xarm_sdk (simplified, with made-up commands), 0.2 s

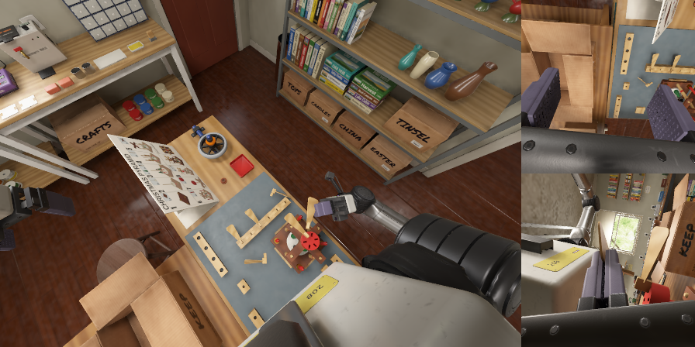R 185 -233 296, 32 90 28, 31 18 -93, 1. L 475 287 502, 0 0 -100, 0 -100 0, 94. Base. Head -35 68. Camera 207 -33 833, 31 -22 -93, -57 -82 0
right.set_servo_cartesian([184.8, -233.0, 295.8, -73.0, -12.8, -23.5])
right.set_gripper_position(6)
left.set_servo_cartesian([474.9, 287.0, 501.6, 179.9, 0.0, 0.0])
left.set_gripper_position(850)
base.move(0.0, 0.0, 0.0)
head.move(-35.0, 67.9)

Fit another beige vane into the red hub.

right.set_servo_cartesian([157.9, -239.2, 278.3, -70.4, -12.6, -25.3])
right.set_gripper_position(0)
left.set_servo_cartesian([475.2, 286.7, 501.8, 180.0, 0.0, 0.0])
